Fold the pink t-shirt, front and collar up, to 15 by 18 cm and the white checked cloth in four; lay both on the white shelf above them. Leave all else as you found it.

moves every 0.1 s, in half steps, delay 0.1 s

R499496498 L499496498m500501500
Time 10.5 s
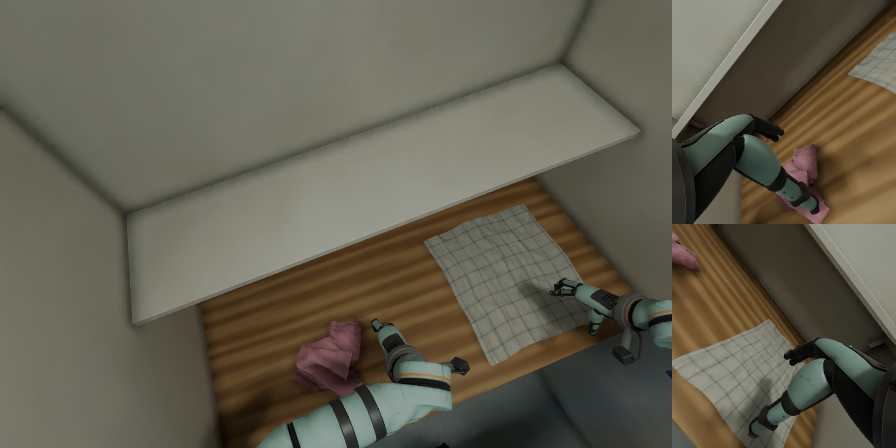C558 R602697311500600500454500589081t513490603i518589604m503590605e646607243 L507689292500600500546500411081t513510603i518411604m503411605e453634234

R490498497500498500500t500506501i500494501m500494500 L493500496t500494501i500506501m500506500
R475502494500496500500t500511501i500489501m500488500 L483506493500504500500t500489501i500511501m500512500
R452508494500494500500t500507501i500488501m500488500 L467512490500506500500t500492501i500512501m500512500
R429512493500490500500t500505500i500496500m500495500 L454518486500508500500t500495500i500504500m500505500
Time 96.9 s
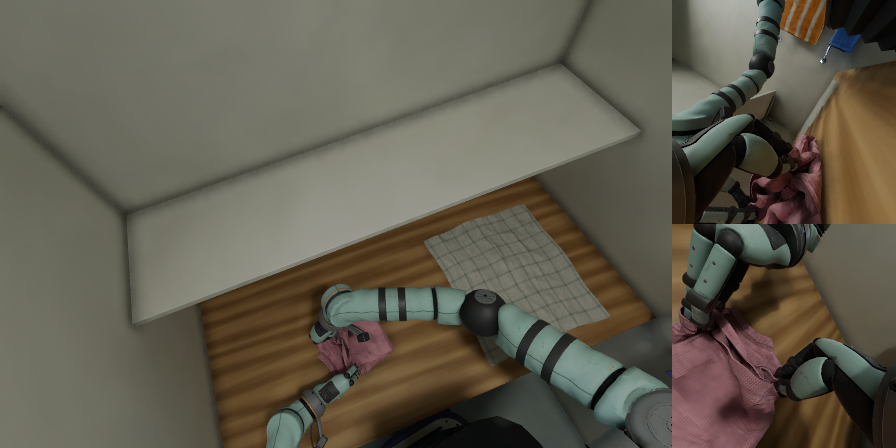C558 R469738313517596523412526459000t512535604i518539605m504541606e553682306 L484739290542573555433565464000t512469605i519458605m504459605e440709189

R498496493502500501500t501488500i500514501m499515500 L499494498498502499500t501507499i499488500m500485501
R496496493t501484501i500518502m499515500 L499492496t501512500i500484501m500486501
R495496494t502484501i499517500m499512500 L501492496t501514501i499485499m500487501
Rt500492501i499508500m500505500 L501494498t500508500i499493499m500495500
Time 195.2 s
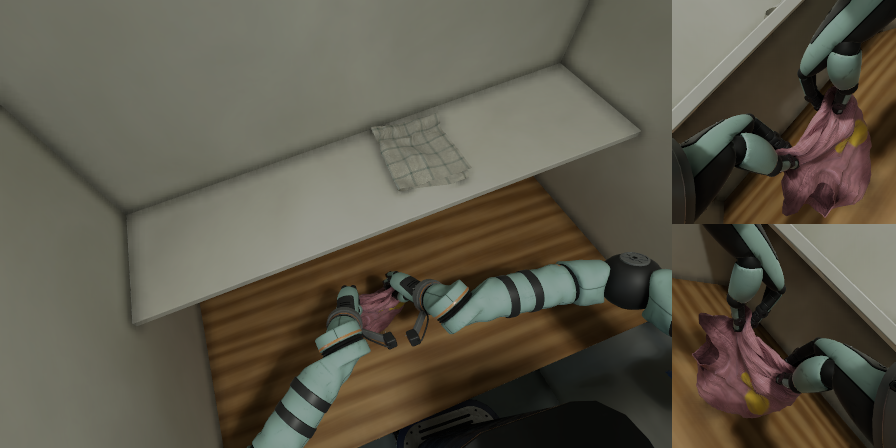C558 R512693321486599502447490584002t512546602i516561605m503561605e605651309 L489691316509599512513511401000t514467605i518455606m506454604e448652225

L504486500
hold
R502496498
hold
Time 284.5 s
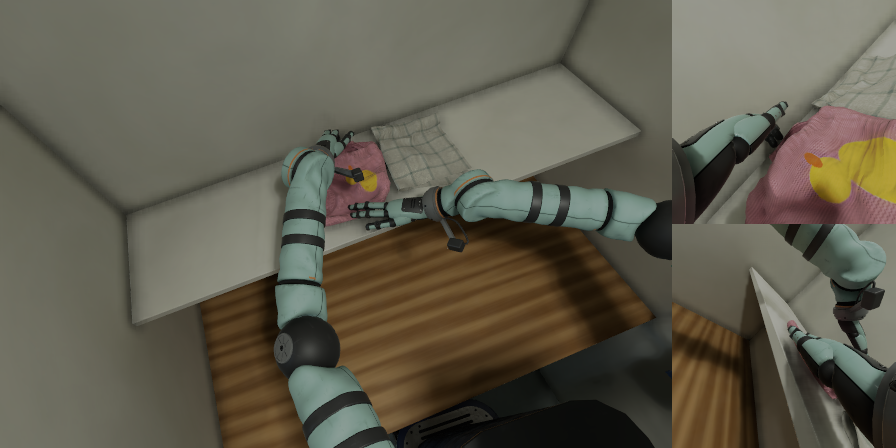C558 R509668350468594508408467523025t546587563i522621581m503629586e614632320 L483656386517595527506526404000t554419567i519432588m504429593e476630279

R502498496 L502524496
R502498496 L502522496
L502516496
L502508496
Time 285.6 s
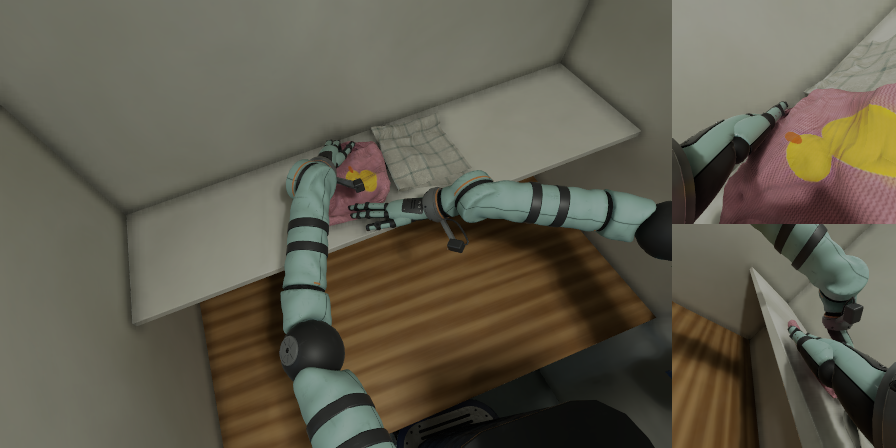C558 R508668350468594508408467523025t546587563i522621581m503629586e614632320 L484662387517595527506527404000t554419567i519432588m504429593e477632279

hold
Lm500501501
L503498494
L503498490
L503500486
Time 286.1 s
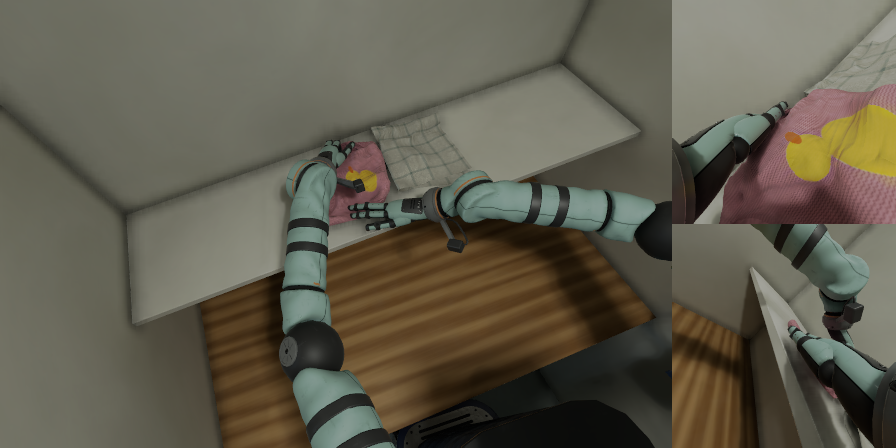C558 R508668350468594508408467523025t546587563i522621581m503629586e614632320 L484662386517595527506527404000t554419567i519432588m504429593e476633278

L506500483
L506500481
L504502480
L506502481m500502500
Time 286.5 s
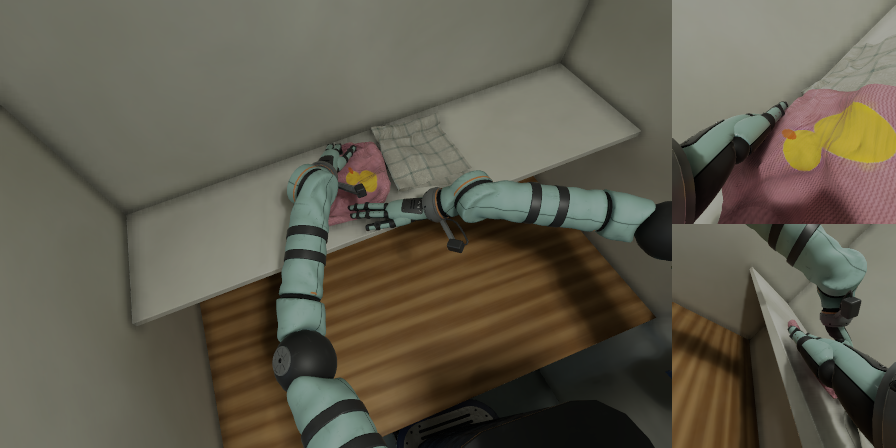C558 R508668350468594508408467523025t546587563i522621581m503629586e614632320 L484662383517595528506527404000t554419567i519432588m504428593e473636275

L506502481
L506502481
L506502481
L506502481m500503500
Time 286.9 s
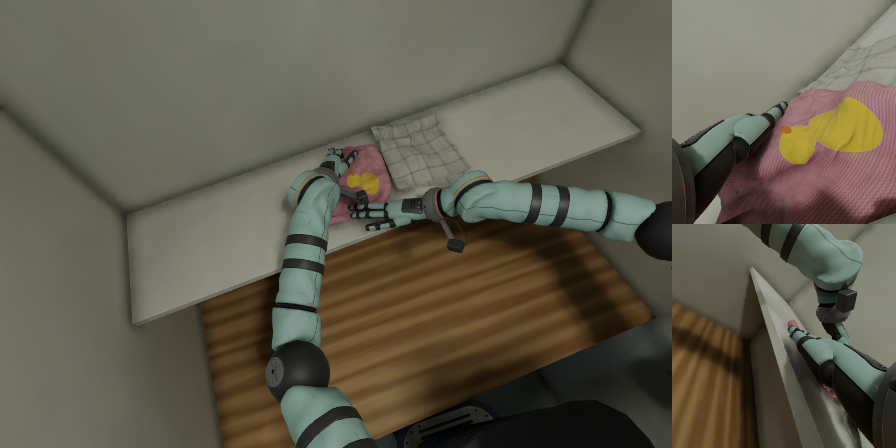C558 R508668350468594508408467523025t546587563i522621581m503629586e614632320 L485662379517595528506527404000t554419567i519432588m504429593e470638272

L506504481
L504504482m500503501
L504502482
R500498498 L505504486
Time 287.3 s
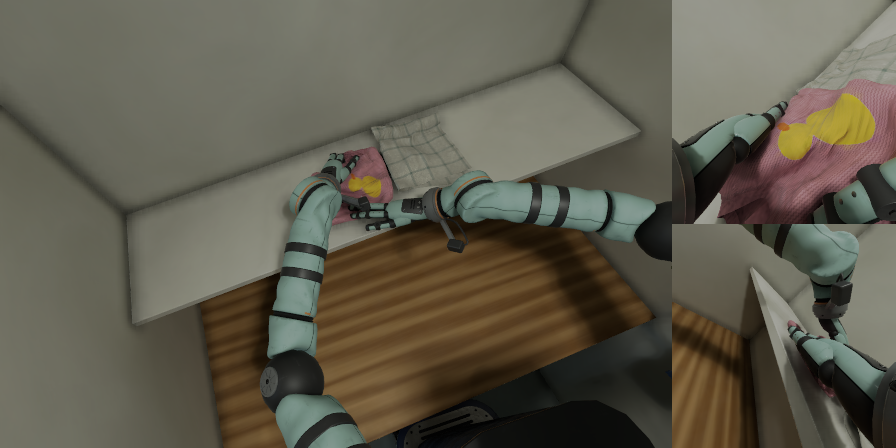C558 R508668350468594508408467523025t546587563i522621581m503629586e614632320 L486662376517595528506527404000t554419567i519432588m504429593e468640269

L503504490
hold
L502504496
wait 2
L500496498m500503502
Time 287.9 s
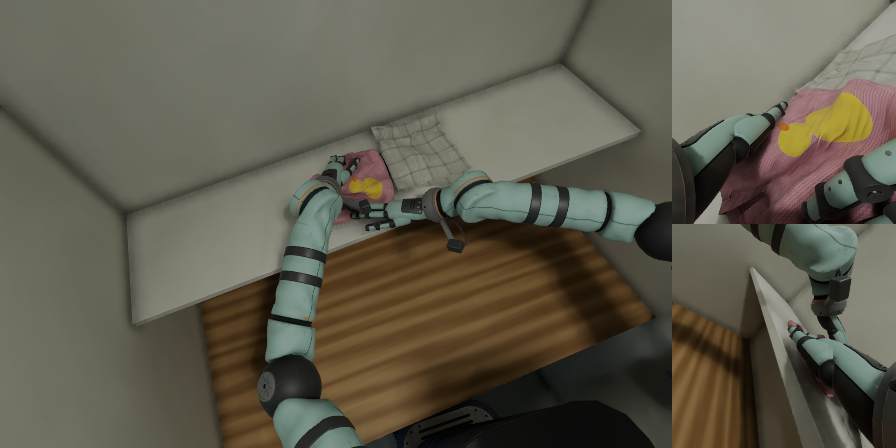C558 R508668350468594508408467523025t546587563i522621581m503629586e614632320 L486662375517595528506527404000t554419567i519432588m504429593e467640269

L500488502
L499478512
L498468520
L498464524m500498499
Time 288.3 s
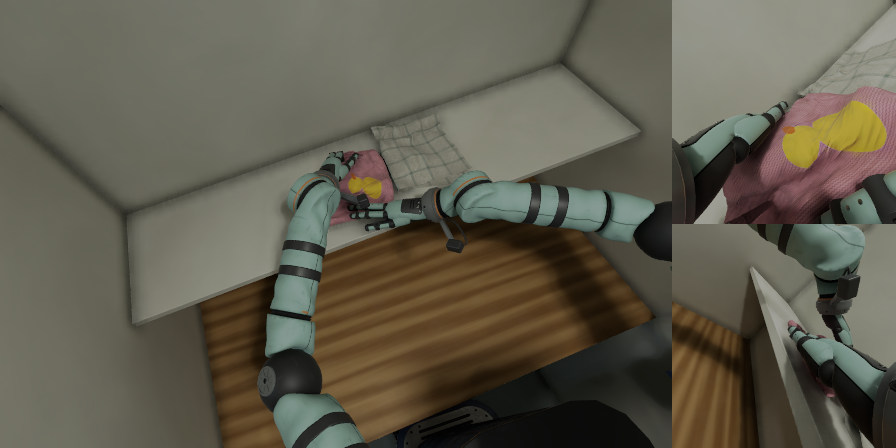C558 R508668350468594508408467523025t546587563i522621581m503629586e614632320 L485658378517595527506527404000t554419567i519432588m504432595e468637272

L496464522
L494462517500500500500
L492460515
L493460509
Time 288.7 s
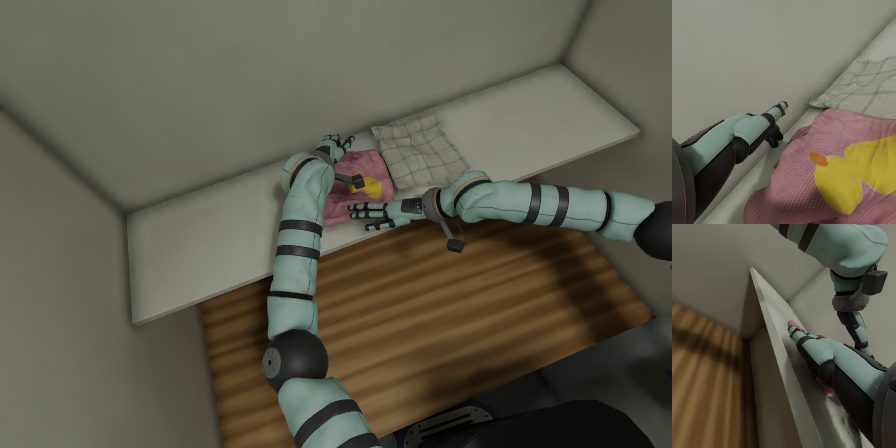C558 R508668350468594508408467523025t546587563i522621581m503629586e614632320 L483651383517595527506526404000t554419567i519432588m504430594e471630276

L494460501
L486462495500500500500
L483464490
L485472490
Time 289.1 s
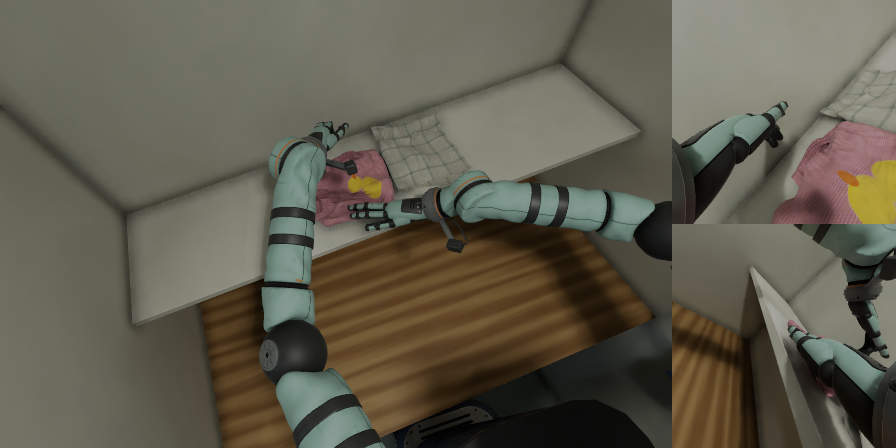C558 R508668350468594508408467523025t546587563i522621581m503629586e614632320 L480643383518595527505526404000t554419567i519432588m504430594e470626277

L491482491
L499490494
hold
hold
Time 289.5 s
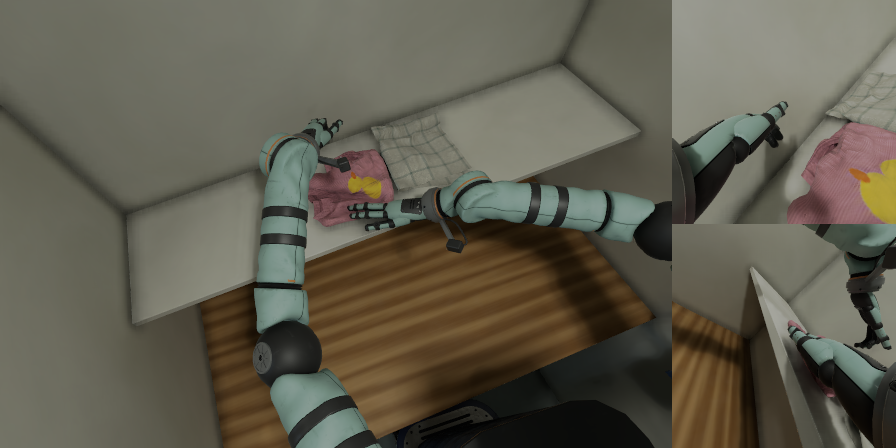C558 R508668350468594508408467523025t546587563i522621581m503629586e614632320 L479641382518595527505526404000t554419567i519432588m504430594e470625277

L501498488
L498498478
L493502467
L492506459
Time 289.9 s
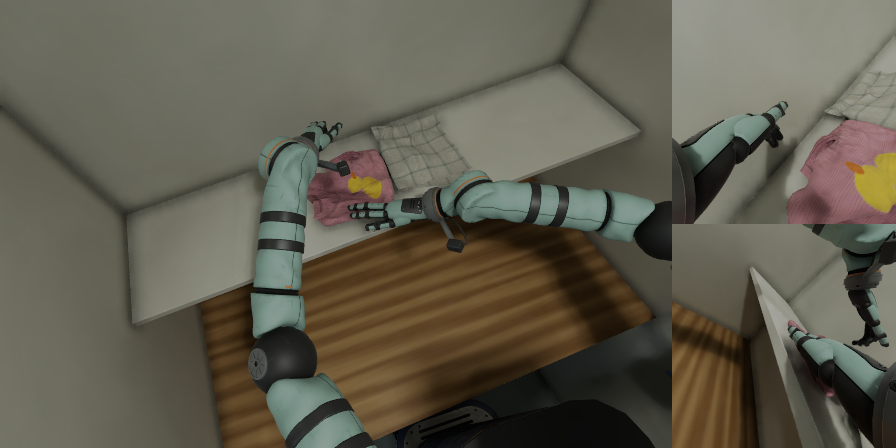C558 R508668350468594508408467523025t546587563i522621581m503629586e614632320 L478641378517595527506526404000t554419567i519432588m504430594e466628273

L492510459500500502500
L494514463
L495520467500502500500
L495522471
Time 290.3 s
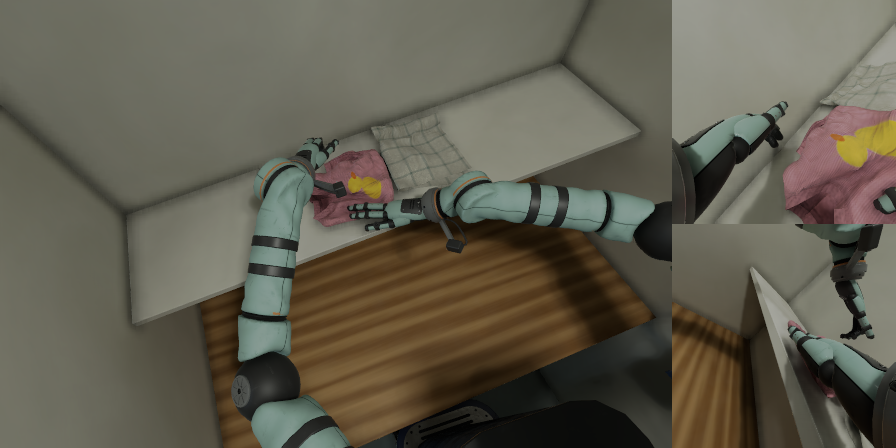C558 R508668350468594508408467523025t546587563i522621581m503629586e614632320 L476645370517595527505527404000t554419567i519432588m504430594e460633266

L498518478
L499512486
hold
L502498496
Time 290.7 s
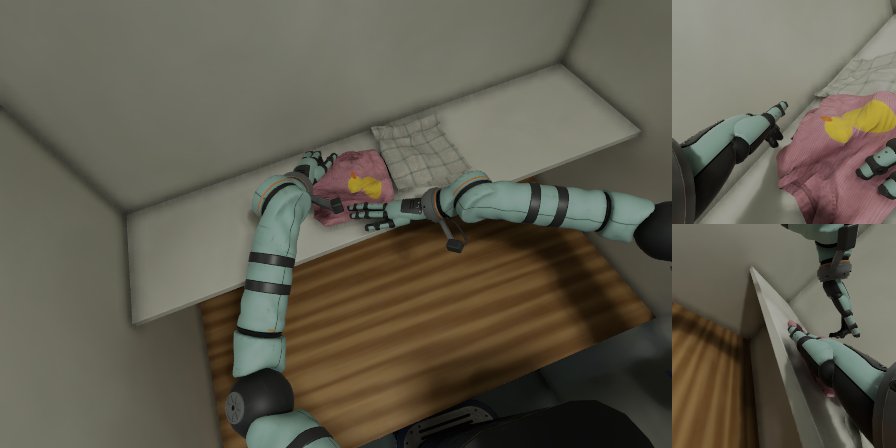C558 R508668350468594508408467523025t546587563i522621581m503629586e614632320 L475649367517595527505527404000t554419567i519432588m504430594e458636263

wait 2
L504500496
L504506496
L507512495
L507516495502498500500
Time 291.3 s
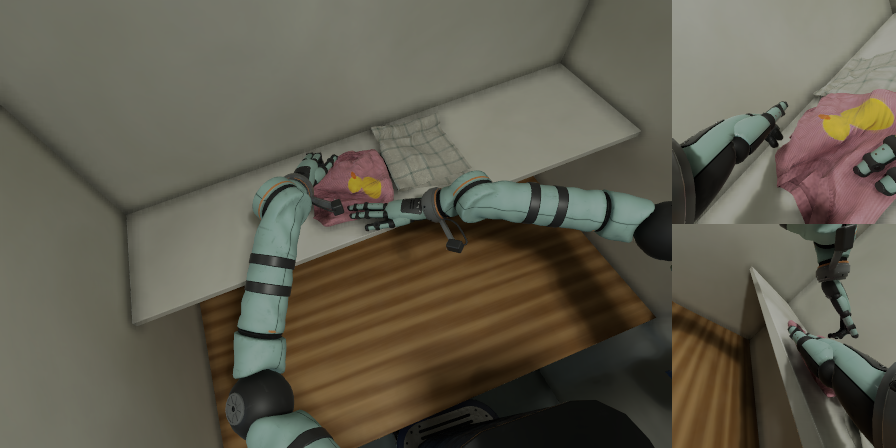C558 R508668350468594508408467523025t546587563i522621581m503629586e614632320 L475650367517595527505526404000t554419567i519432588m504430594e458637262

L505518494
L504520496
L502520498
L502520498
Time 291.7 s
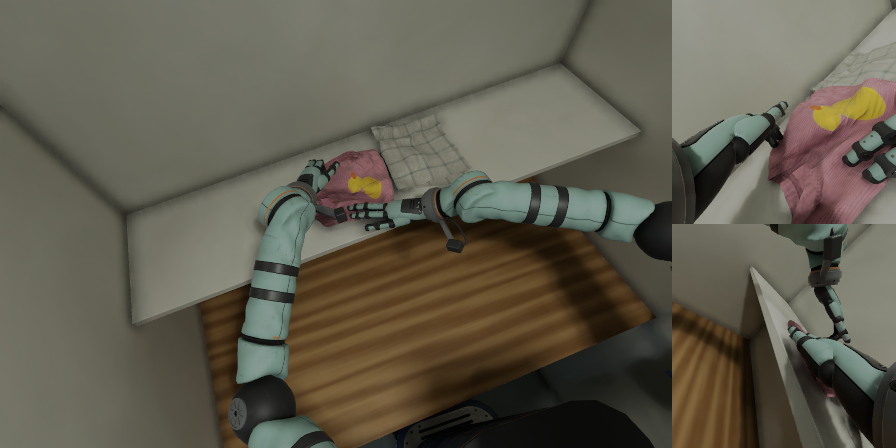C558 R508668350468594508408467523025t546587563i522621581m503629586e614632320 L476655366517595528505527404000t554419567i519432588m504430594e459640261

L502520498
L500518500
L497514506
L497510512
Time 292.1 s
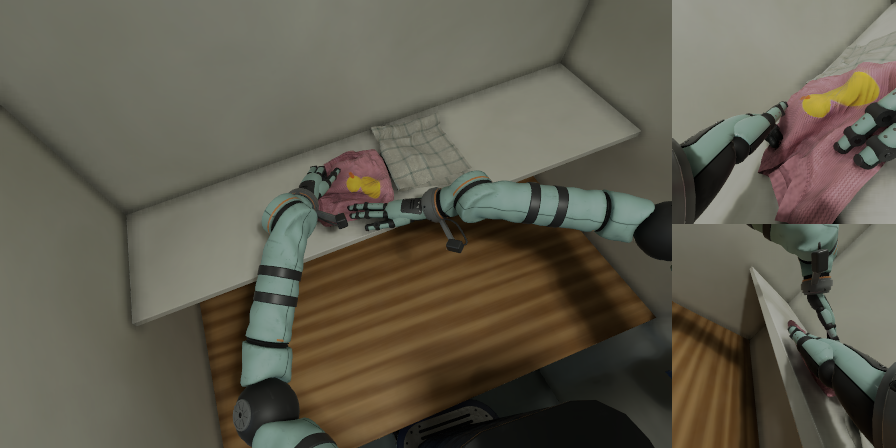C558 R508668350468594508408467523025t546587563i522621581m503629586e614632320 L475660367517595528505527404000t554419567i519432588m504430594e460641261

L495504514
L493500513
L495498512
L499498508
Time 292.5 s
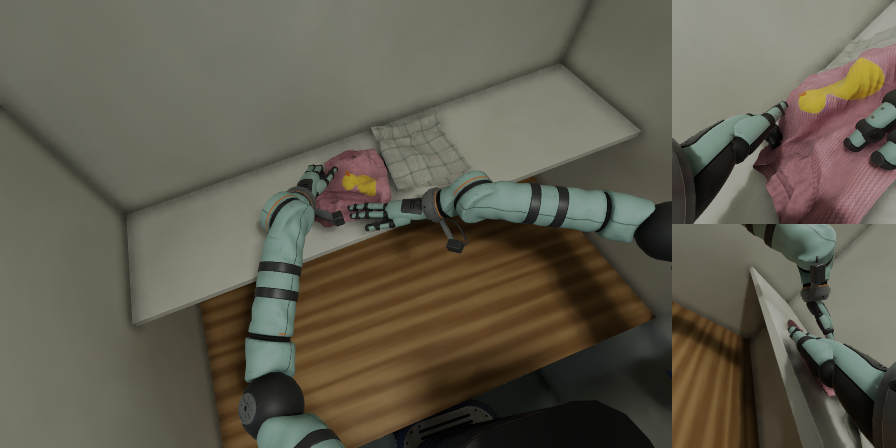C558 R508668350468594508408467523025t546587563i522621581m503629586e614632320 L473661370517595528505527404000t554419567i519432588m504430593e462640264

L500498504m499499500
hold
hold
Lm500499501
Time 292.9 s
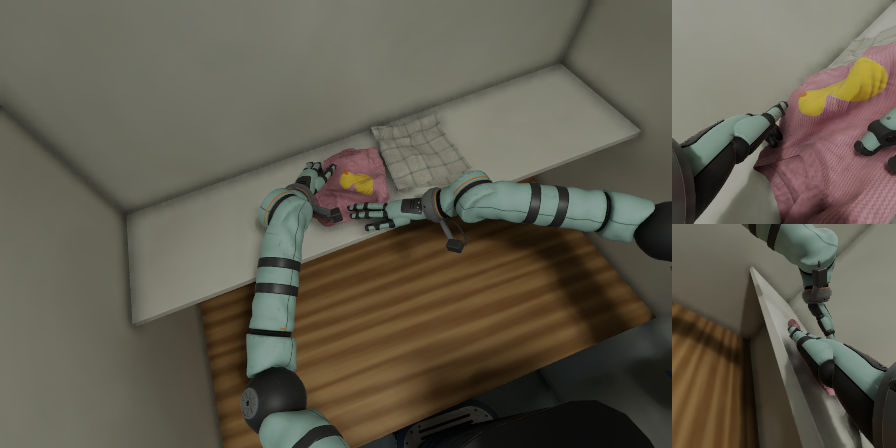C558 R508668350468594508408467523025t546587563i522621581m503629586e614632320 L473661371517595528505527404000t554419567i519432588m504429593e462640264

L502496498
L502488498498500498500m500499501
L500480500
L500466504
L499454506
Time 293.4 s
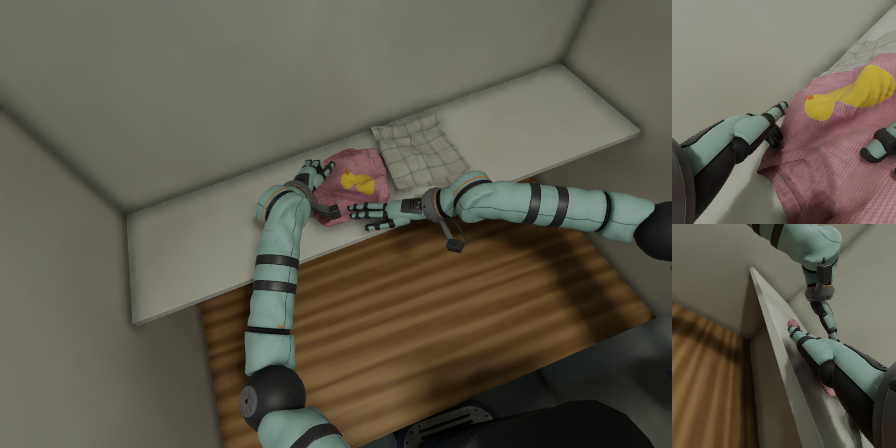C558 R508668350468595508408467523025t546587563i522621581m503629586e614632320 L472658372518595527506527404000t554419567i519432588m504429594e462638265

L502452504m500501500
L502454504
L502464504
L502476502
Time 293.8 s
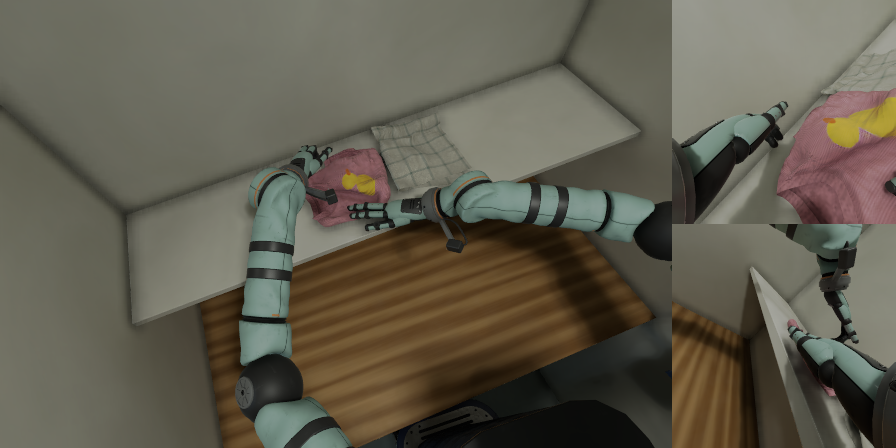C558 R508668350468594508408467523025t546587563i522621581m503629586e614632320 L472649373518595527506526404000t554419567i519432588m504429594e462633268

hold
L504494498
hold
hold
L504492500
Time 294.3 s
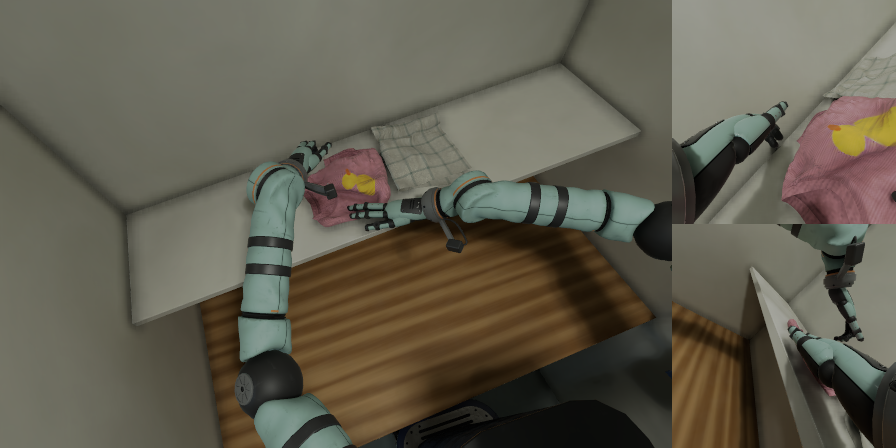C558 R508668350468594508408467523025t546587563i522621581m503629586e614632320 L472648374518595527506527404000t554419567i519432588m504430594e462632268

L508484505
L511476511
L512470515
L514470518500500502500
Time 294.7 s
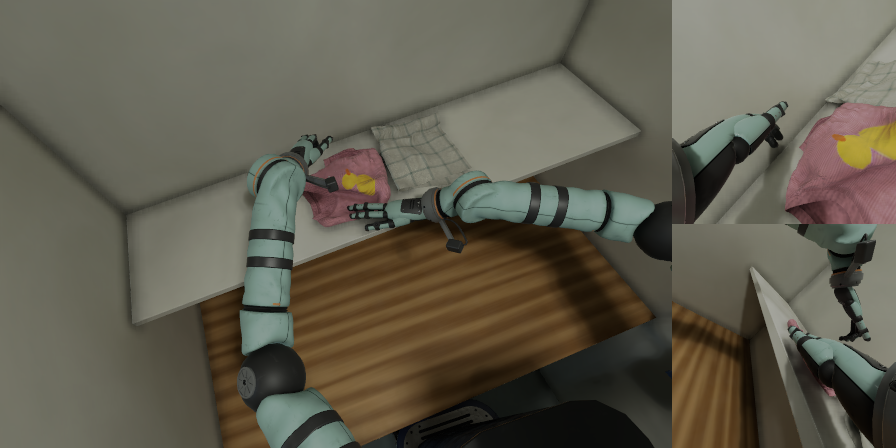C558 R508668350468595508408467523025t546587563i522621581m503629586e614632320 L474643376518595527506526404000t554419567i519432588m504430594e464629271

L512470515
L511476511
L508484505
L504490500
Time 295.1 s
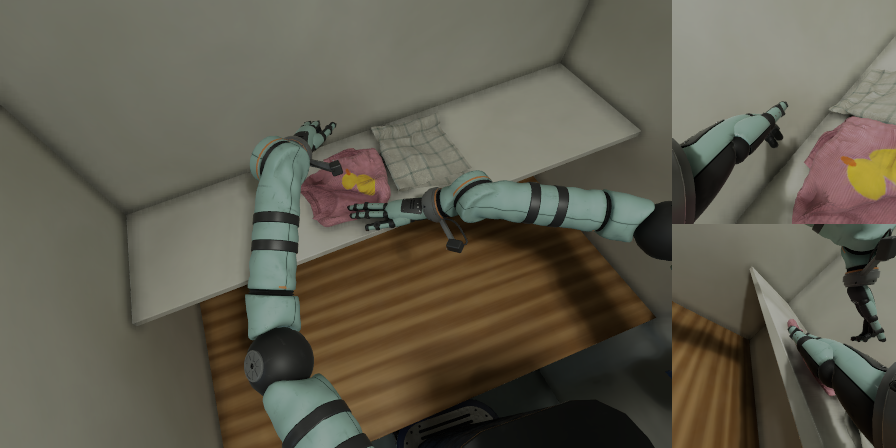C558 R508668350468594508408467523025t546587563i522621581m503629586e614632320 L476639380517595527505526404000t554419567i519432588m504430594e467625275

hold
hold
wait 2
L504496496500502504500
R504492496 L504496496499504510500
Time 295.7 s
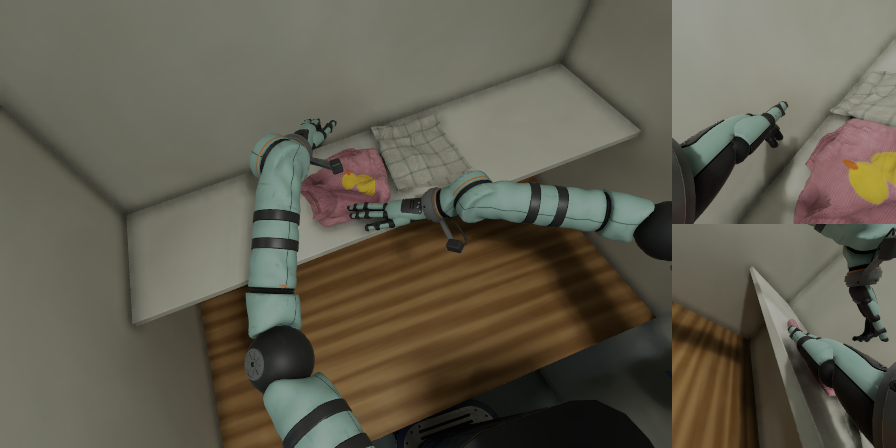C558 R508668350468594508408467523025t546587563i522621581m503629586e614632320 L476639380516595527505526404000t554419567i519432588m504430594e467625275

R504486496 L506496497498504518500
R504482496 L508496497498506522500
R504480496500502498500 L510494497498508524500
R505478494 L512496497497506526500
